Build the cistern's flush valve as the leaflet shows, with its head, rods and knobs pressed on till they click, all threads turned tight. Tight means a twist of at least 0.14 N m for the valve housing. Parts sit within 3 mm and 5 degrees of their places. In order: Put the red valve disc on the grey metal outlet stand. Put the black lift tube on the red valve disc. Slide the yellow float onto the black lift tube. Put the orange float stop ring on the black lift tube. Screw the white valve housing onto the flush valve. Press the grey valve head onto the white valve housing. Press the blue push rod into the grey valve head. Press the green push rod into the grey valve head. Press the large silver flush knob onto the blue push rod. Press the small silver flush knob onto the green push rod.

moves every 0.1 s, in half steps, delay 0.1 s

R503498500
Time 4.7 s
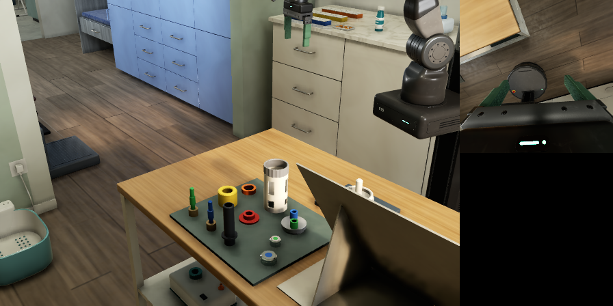C527 R554609658500600500462500592110e639513654

B503502502
B510508506
R500500497 B519516512
B528524519
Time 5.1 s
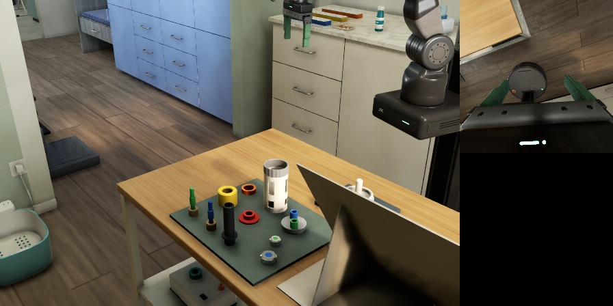C527 R553609654500600500461500592110e638513652

B536530524
B543536528
B547540531
B549542533
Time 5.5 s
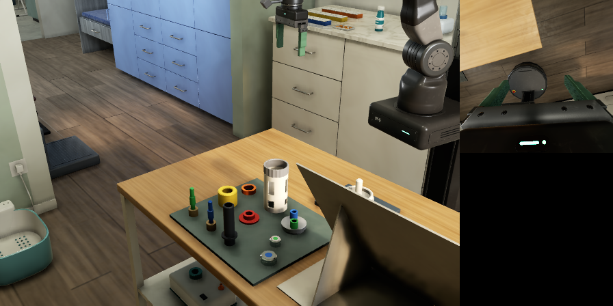C527 R544609625500600500454500589110e630513632

B549542534
B548541533
B545538530
B539534526
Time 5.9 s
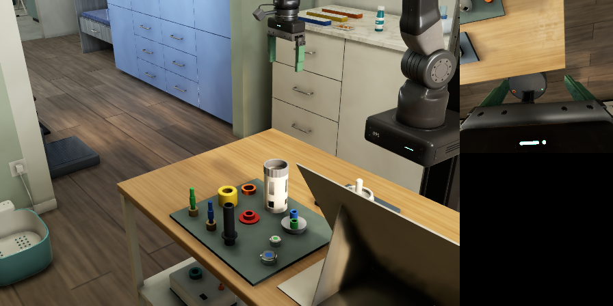C527 R537609587500600500445500584110e622513603

B532528522
B524520516
B516512510
hold
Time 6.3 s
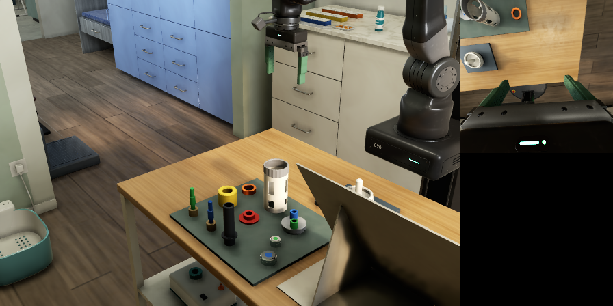C527 R534609563500600500441500580110e618513582

hold
hold
hold
hold
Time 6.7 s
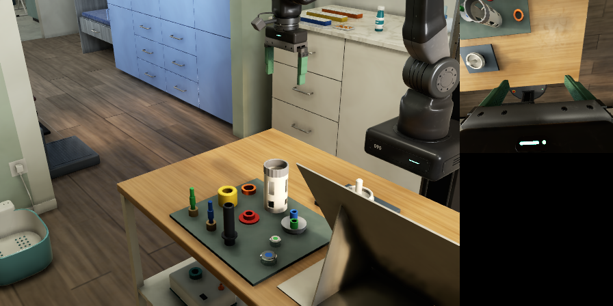C527 R534609563500600500440500580110e617513580

hold
hold
R497498490
R492500476500502500500
